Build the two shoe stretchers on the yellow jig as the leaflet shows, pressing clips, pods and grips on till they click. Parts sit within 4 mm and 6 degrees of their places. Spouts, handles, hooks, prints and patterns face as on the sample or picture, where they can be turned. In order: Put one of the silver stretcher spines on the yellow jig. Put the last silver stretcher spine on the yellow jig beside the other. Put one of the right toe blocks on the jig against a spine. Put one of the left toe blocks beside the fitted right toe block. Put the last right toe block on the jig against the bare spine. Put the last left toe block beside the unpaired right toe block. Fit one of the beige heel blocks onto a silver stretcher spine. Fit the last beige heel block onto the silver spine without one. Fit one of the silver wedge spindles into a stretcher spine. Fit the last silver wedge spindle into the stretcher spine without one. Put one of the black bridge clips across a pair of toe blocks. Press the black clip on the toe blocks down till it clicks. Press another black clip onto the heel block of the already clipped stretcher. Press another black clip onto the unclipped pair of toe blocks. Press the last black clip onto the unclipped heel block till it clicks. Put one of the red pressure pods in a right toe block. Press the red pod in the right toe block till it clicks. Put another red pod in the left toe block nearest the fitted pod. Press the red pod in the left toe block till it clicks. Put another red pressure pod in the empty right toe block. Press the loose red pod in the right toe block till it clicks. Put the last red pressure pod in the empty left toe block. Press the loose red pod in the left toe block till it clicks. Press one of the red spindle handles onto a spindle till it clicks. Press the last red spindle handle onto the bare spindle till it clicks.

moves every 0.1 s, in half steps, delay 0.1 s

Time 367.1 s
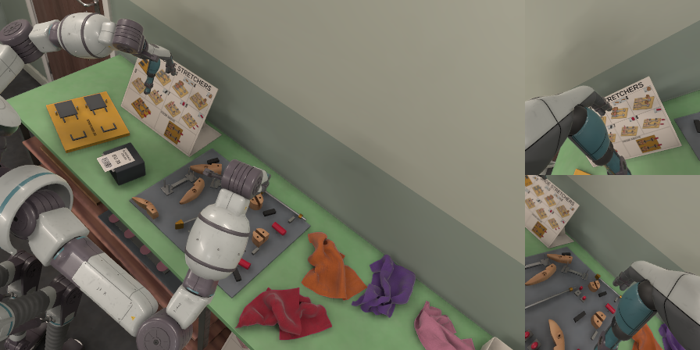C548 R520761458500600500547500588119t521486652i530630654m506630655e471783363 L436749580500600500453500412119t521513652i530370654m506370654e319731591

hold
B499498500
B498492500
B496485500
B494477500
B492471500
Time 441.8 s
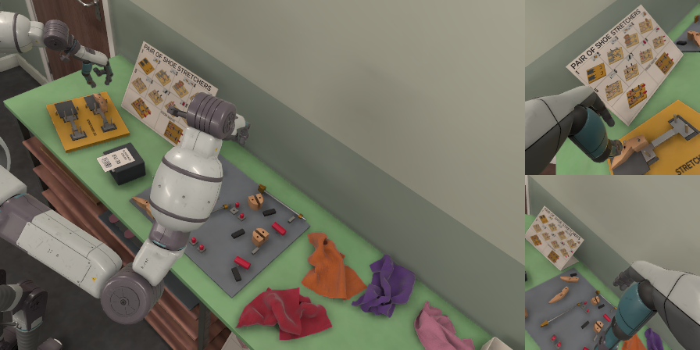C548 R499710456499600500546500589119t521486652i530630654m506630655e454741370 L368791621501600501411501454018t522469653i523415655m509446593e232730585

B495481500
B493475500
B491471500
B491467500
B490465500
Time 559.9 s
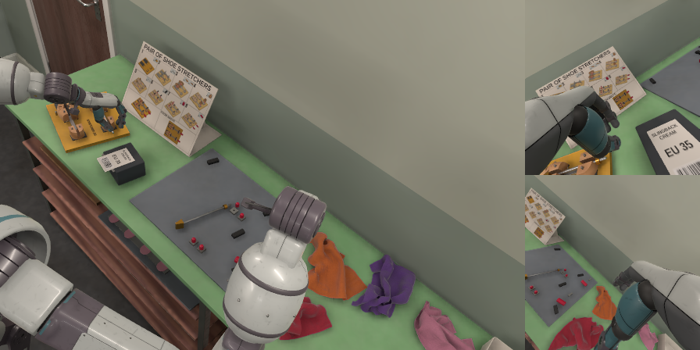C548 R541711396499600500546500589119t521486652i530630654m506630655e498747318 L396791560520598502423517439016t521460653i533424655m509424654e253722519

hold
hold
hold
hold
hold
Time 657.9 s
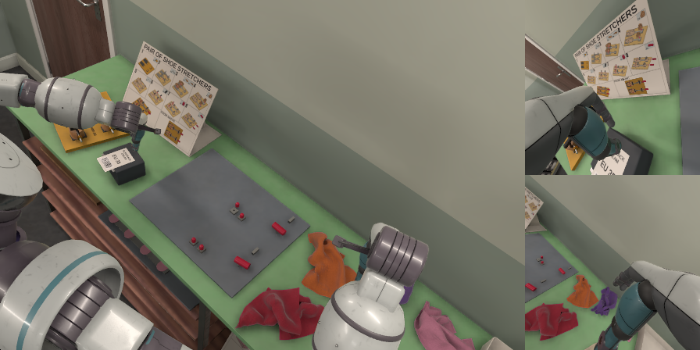C548 R584711377499600500546500589119t521486652i530630654m506630655e540747299 L423791538487599502499501400013t521466653i523418655m509446593e315716508

L605506445501524506500t500499500i500501500m499500500
L605506445501524506500t500497499i500504499m499500500
L606506444501526506500t500493498i501508498m500500497
L605508445500526504500t500501500i500498500m501500500
L604508443502524503500
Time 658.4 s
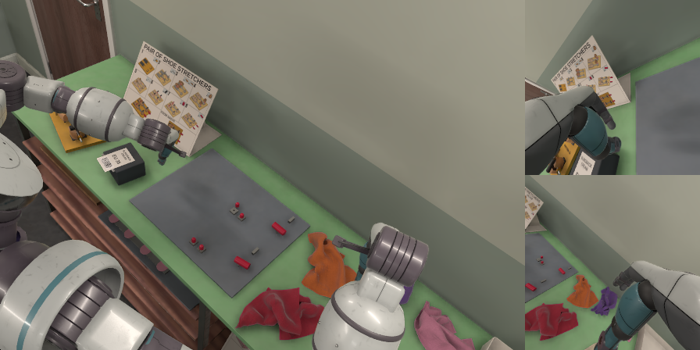C548 R584711377499600500546500589119t521486652i530630654m506630655e540747299 L449793524481598507476502403006t522461652i524424654m508446592e340716510

L604508443503524505500m500500502
L605510442503526505500
L605510445503526505500
L604510443504526502500
L604510443504524502500
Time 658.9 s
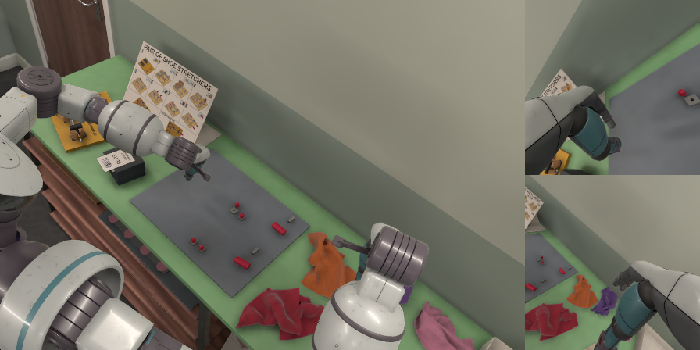C548 R584711377499600500546500589119t521486652i530630654m506630655e540747299 L476795510478597513455502410010t522464653i524421654m509446593e365717508

L604512443505524504500
L604514443505526504500
L602514444505526504500
L598518446504524502500
L592522448504524502500
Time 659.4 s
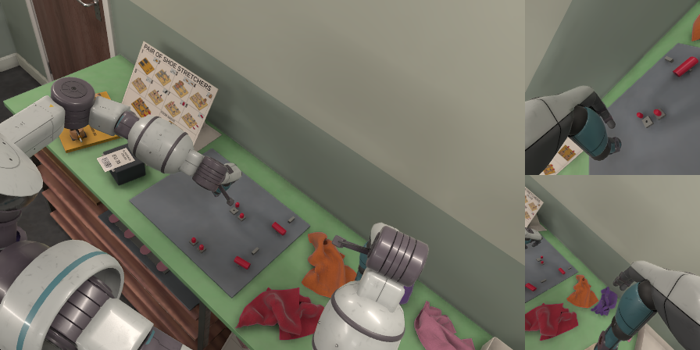C548 R584711377499600500546500589119t521486652i530630654m506630655e540747299 L502798496478595521437502422010t522464653i524421654m508446593e390718500

L577530457505522501500
L556540469504518500500
L532544483502512499500
L512540493
L500528500
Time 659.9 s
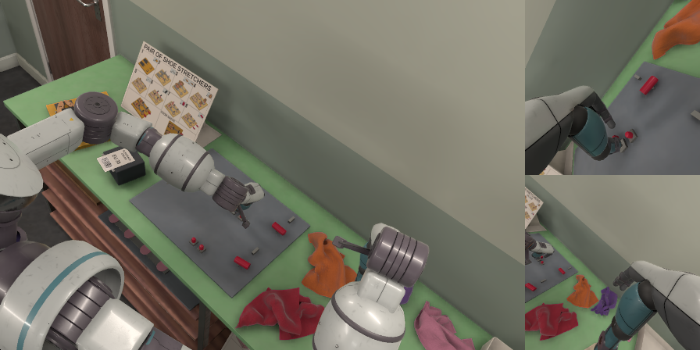C548 R584711377499600500546500589119t521486652i530630654m506630655e540747299 L520806487479594528425503434010t522464653i524421654m508446593e405722491

hold
hold
hold
hold
L501508502
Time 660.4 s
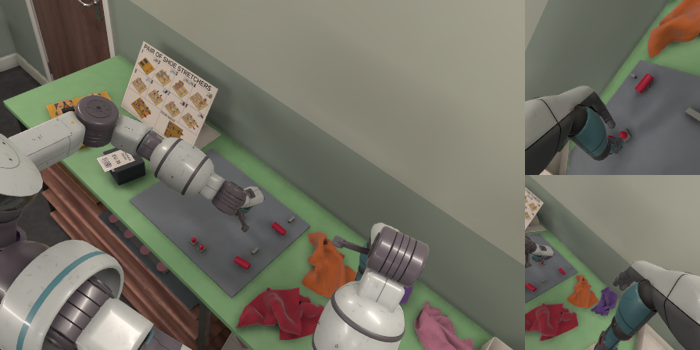C548 R584711377499600500546500589119t521486652i530630654m506630655e540747299 L520810486480594528425503435010t522464653i524421654m508446593e405724491

L501516502502502499500
L500522500
L500522500
L500520500e504518495
L500518500t500499500e502518496
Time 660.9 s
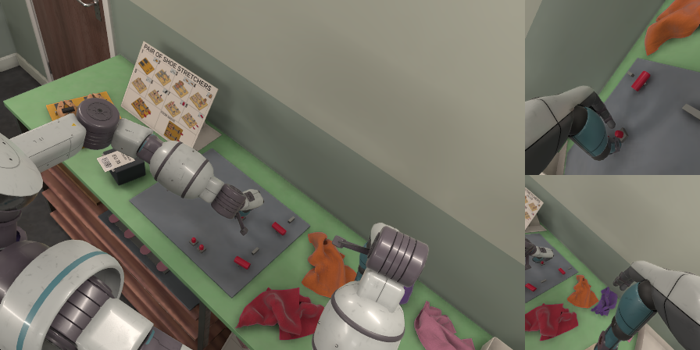C548 R584711377499600500546500589119t521486652i530630654m506630655e540747299 L520814487481594529424504435010t522464653i524421654m508446593e406726490

L500512500t500500501
L500506500t500496499i500503499m500500499
L500502500t500499500i500500501m500500501
L500502500t500496500i500503501
Lm500500501
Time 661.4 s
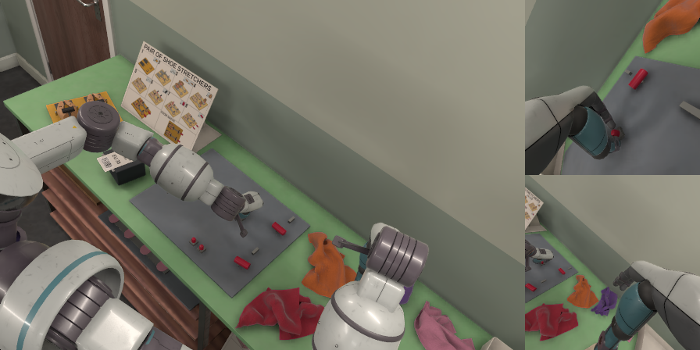C548 R584711377499600500546500589119t521486652i530630654m506630655e540747299 L520816487481594529424504435008t522462653i523421655m509446593e406728490

Lt500497501i501506500
Lt500496500i501507500
Lt500495500i501507500
Lt500498499i500503499
Lt500493498i501506497m500500498
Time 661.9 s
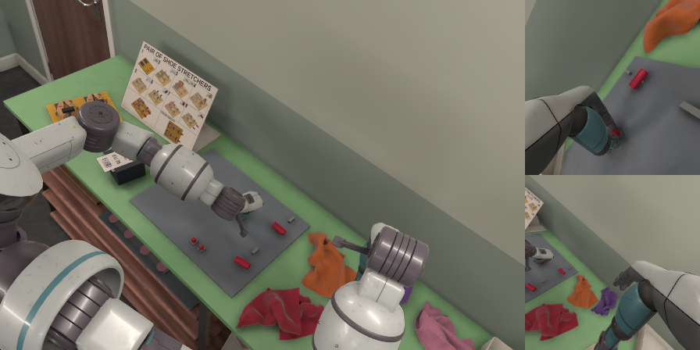C548 R584711377499600500546500589119t521486652i530630654m506630655e540747299 L520816487481594529424504435002t522459654i524427656m509446593e406728490

Lt501489497i502510496m500501496
Lt501487496i502512496
Lm500500496
Lm500500496
L500496500m500500496
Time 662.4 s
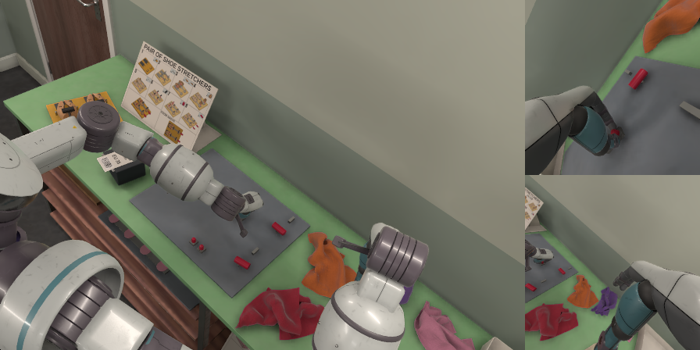C548 R584711377499600500546500589119t521486652i530630654m506630655e540747299 L520816487481594529424504435000t521457653i524427655m509446589e406728490

L500490500m500500496
L500480500
L500474500t502489497m500500496
L500466500
L500458500m500500496
